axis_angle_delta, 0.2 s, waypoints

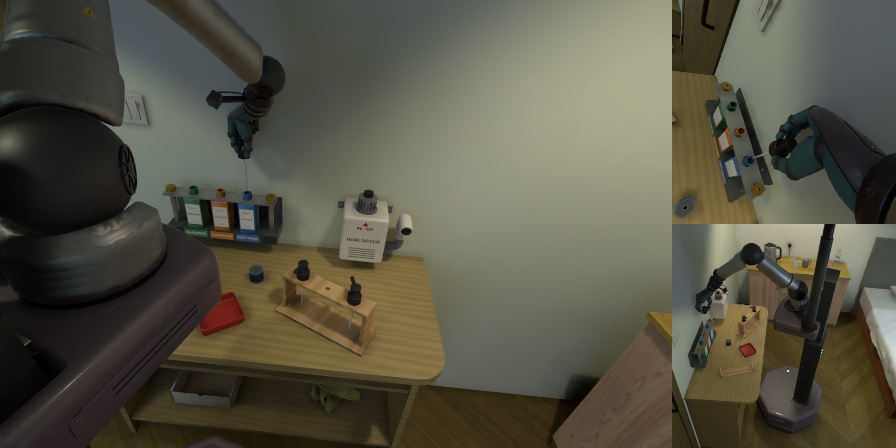R 581 163 325, 9 3 -100, 51 86 7, 23, tips 15 27 124, 24 64 125, 7 64 125, -10 43 56, -22 42 51. Base. Camera -127 -327 676, 79 25 -55, 35 -93 8

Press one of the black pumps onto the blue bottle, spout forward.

position: 0.0 -0.2 -1.3; rotation: -0.25 0.78 0.57 0.7; gripper: 0.8; thumb: 0.2 2.7 -1.0; index: -0.2 -1.2 -0.4; middle: -0.1 -1.5 -0.6; ring: 0.0 0.0 0.0; little: 0.1 -0.1 0.1
base: 0.0 0.0 0.0
